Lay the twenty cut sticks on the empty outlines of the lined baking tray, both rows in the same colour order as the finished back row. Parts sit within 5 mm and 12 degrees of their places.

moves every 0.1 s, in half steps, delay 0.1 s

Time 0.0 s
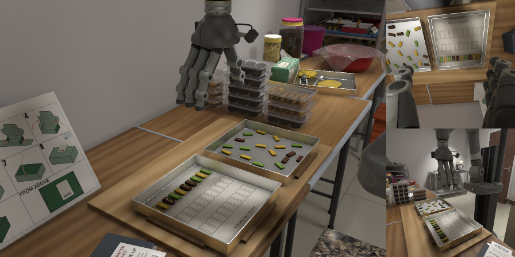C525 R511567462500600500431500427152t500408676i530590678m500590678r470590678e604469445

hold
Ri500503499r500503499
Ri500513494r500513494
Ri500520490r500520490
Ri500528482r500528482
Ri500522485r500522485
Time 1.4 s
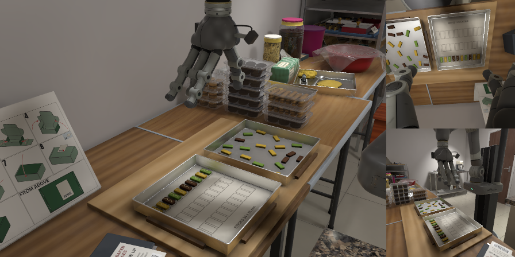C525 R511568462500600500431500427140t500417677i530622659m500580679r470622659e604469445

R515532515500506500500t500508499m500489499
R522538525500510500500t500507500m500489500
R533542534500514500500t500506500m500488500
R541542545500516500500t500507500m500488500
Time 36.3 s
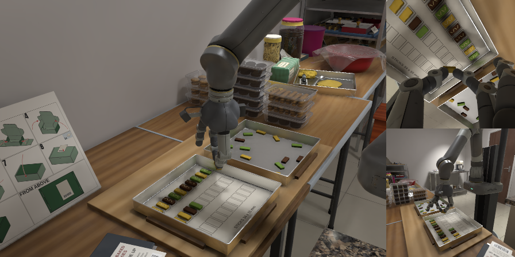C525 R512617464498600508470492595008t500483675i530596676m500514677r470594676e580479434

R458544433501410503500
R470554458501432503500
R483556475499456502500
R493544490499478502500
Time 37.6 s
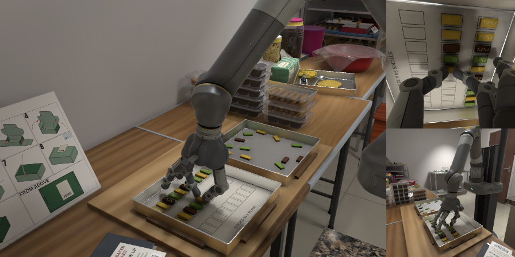C525 R503633449492599506418490557008t500483675i530596676m500514677r470594676e569487435

R502494501t500495500i500520488m500504500r500520489
R503484503500502500500t500491501i500521487m500508501r500522487
R513462510500508500500i500516489m500509501r500519487
R526442520498514499500t500494501i500513490r500513489
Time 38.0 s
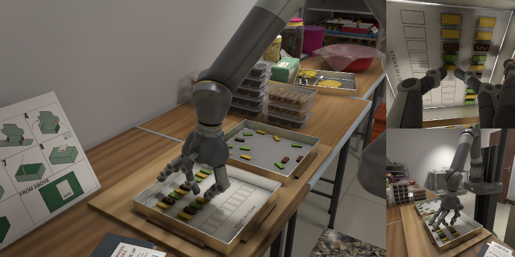C525 R503631450492599506419490558017t500479675i530614665m500519677r470614666e570486435

R551440542498528499500r500509493
R574456564499544497500i500506495
R591478576495560496500
R603494583495572496500
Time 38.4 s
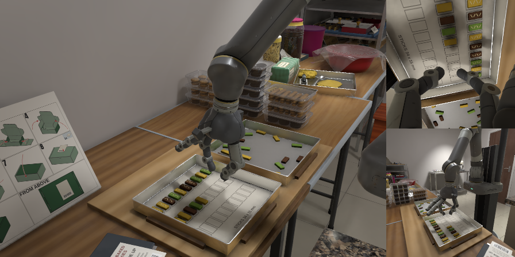C525 R516620460494600507437491577025t500475676i530624658m500523678r470625657e582478437

R608500587495578496500i500502498
R608500587495580498500e530486516
R608500587495582498500
R607502585495580498500
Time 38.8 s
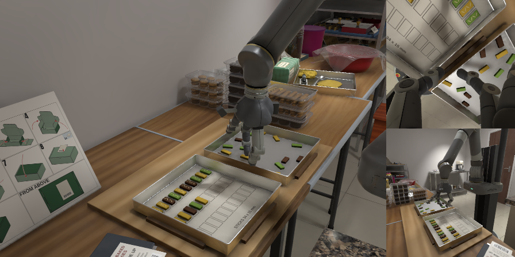C525 R540619479499600504492496600026t500475676i530623659m500523678r470625657e591474441

R607506585495574498500
R601512582496564500500
R584524568497550501500
R565536551498534499500
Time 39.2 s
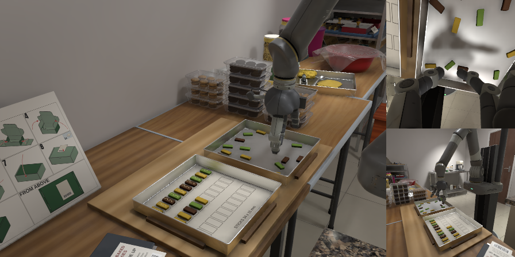C525 R562621497499600499544501590026t500475676i530623659m500523678r470625657e595472448

R537534530501520498500
R516524514
R504512502
R500504500500500500500
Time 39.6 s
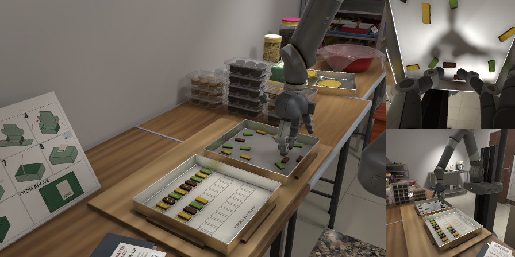C525 R569628503500600499555501583026t500475676i530623659m500523678r470625657e592475455

hold
hold
R498518499t500504500i500502498m500497500
R498534499500502500500t500505500m500496500
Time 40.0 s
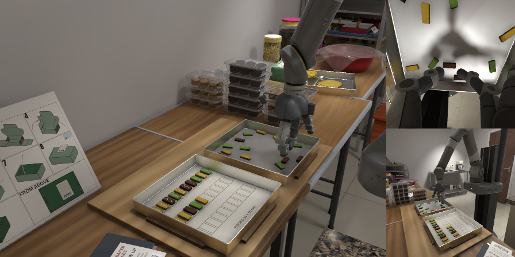C525 R569628503499600499555501583026t500475676i530623659m500523678r470625657e592475455

R500532500
R500518500t500505500m500496500
R501508498502500501500t500505500m500496500
Rm500496500
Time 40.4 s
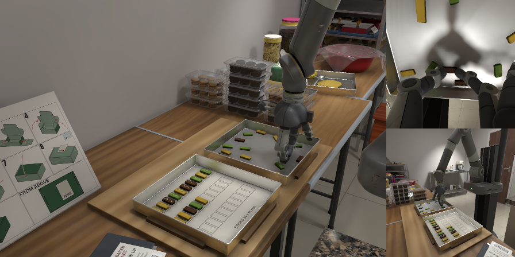C525 R569634503500600499556501583016t500480676i530622660m500519678r470625657e587478459

Rt500501500m500498500
Rt500503499i500501499m500494498r500496504
Rt500505498i500496504m500491497r500493506
R500502500i500492506r500493506
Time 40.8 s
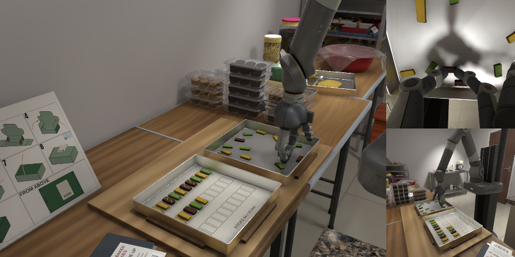C525 R569634503499600499556501583011t500483675i530621660m500517677r470623658e588478459

R500498500i500491507r500492506
R500492500i500492506r500492506
R500480500i500492505r500492506
R500472500i500493504r500492505
